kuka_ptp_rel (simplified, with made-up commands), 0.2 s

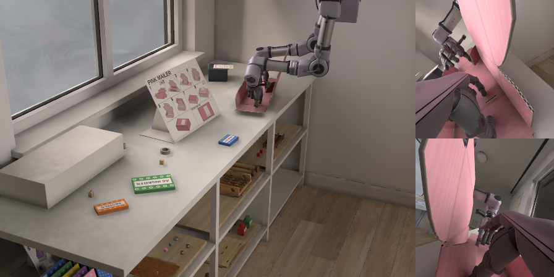R joints 7 2 73 85 -96 -87, 349 -40 843, -24 71 -67, 12 70 70, 93, tips 14 -8 124, 25 101 126, 5 101 125, -16 102 121, -38 95 107. L joints -1 -7 93 30 -92 -89, 360 122 789, 0 -1 -100, 0 100 -1, 25, tips 17 -21 115, 24 -79 117, 5 -44 72, -11 -41 64, -27 -38 58. Torso joints 640. Base. Camera -43 2796 1793, 22 -89 -41, -97 -24 1

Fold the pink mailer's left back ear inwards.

R: PTP_REL {A1 0.31, A2 -0.73, A3 -1.55, A4 -0.66, A5 -1.05, A6 1.43}
R: GRIP(90.8)
R: SET_thumb({thumb_x 1.1, thumb_y 1.1, thumb_z -0.7})
L: PTP_REL {A1 0.05, A2 -0.05, A3 -0.07, A4 -0.03, A5 0.03, A6 -0.01}
L: GRIP(39.7)
L: SET_thumb({thumb_x 0.1, thumb_y 1.2, thumb_z 0.0})
